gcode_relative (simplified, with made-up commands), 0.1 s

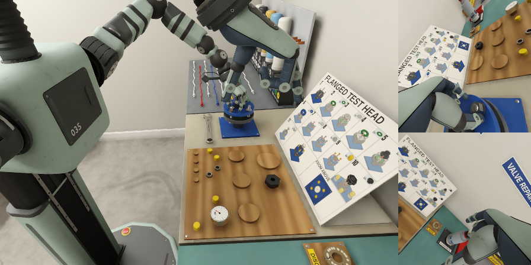R 507 -105 427, -1 0 -100, 100 1 -1, 61, tips 13 -11 103, 13 89 104, 5 37 62, -9 34 56. L 485 396 120, 0 0 -100, -80 61 0, 23, tips 16 -13 105, 13 -61 105, 5 -37 62, -8 -34 55. Base. Camera 464 -390 573, -14 79 -59, 99 13 -6

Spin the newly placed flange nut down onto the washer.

T1 G91 G1 X0.6 Y0.5 Z-0.2 A0.0 B0.0 C0.0 S60.6
T2 G91 G1 X-1.5 Y4.9 Z-0.6 A0.0 B0.0 C0.0 S17.9
T2 M100 (thumb) -0.9 -1.2 -0.3
